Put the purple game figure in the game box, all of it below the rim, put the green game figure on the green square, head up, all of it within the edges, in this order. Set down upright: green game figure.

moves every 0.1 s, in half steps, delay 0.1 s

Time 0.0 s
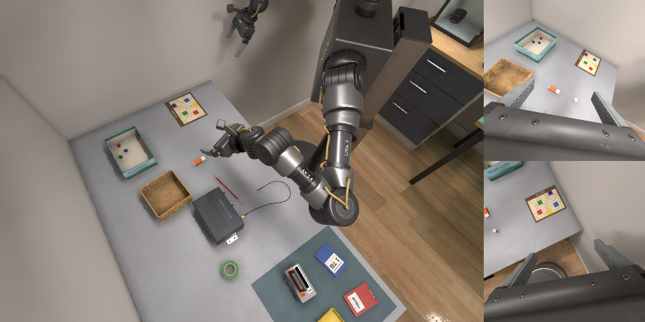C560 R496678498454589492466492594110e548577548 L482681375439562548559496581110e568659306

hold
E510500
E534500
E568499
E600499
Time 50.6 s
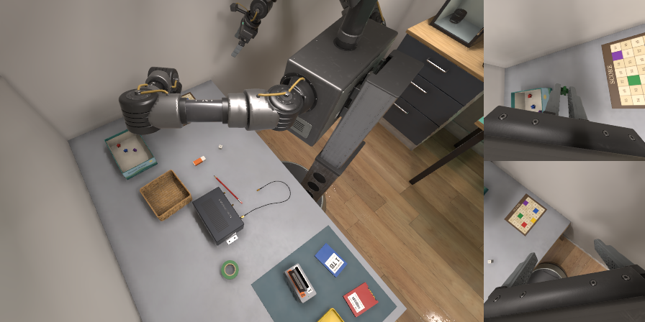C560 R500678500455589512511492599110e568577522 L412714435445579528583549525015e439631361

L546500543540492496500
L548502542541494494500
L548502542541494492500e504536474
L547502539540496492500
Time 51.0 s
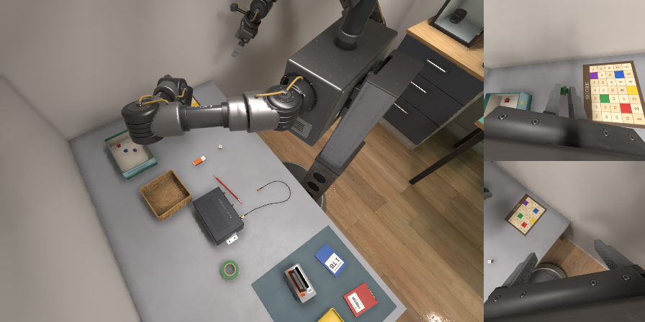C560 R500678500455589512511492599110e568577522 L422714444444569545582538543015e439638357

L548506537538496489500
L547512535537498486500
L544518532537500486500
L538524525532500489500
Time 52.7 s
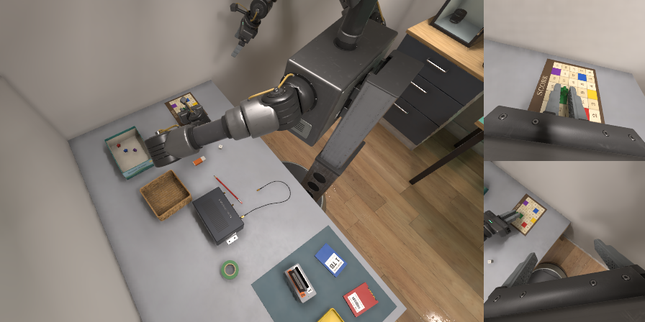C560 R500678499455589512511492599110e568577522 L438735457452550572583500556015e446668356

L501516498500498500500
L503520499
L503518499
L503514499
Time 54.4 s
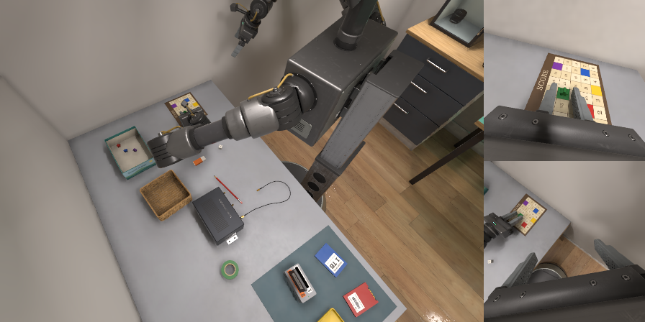C560 R500678500455589512511492599110e568577522 L439740456451550571583500556028e447671357

L505478493
L509456488
L513434483
L515424478500500500515
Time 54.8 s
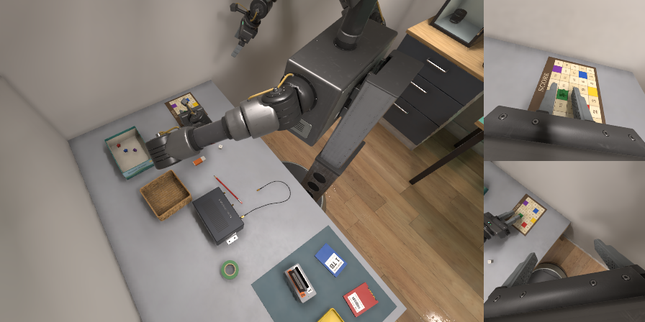C560 R500678500455589512511492599110e568577522 L440734455451550571583500556028e446669354

L515426478e492458465
L514436480500500500529e494462472
L512450485e496468477
L509464488
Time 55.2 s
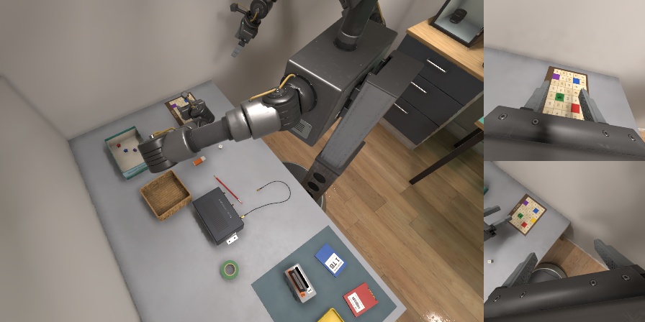C560 R500678499455589512511492599110e568577522 L443720450451550571582500557060e445661347

L504480495
hold
hold
L500500500
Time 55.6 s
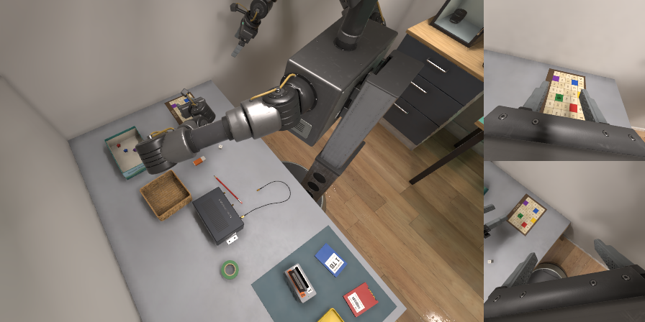C560 R500678499455589512511492599110e568577522 L443716449451550571583500556060e445658345

hold
hold
hold
hold
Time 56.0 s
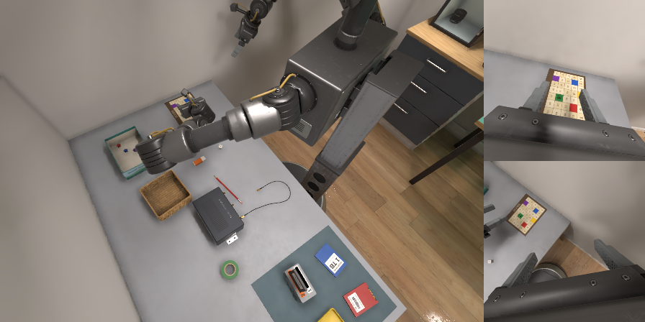C560 R500678499455589512511492599110e568577522 L443716449451550571583500556060e445658345

hold
hold
hold
hold
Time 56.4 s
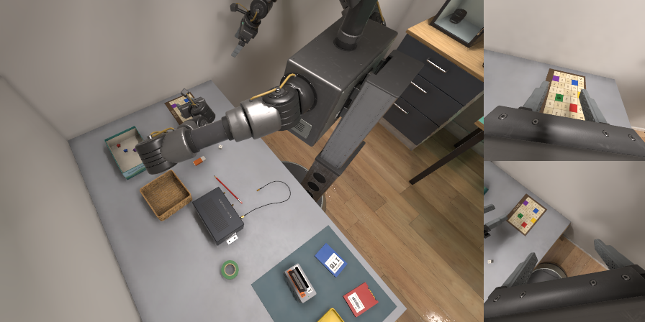C560 R500678499455589512511492599110e568577522 L443716449451550571583500556060e445658345

done
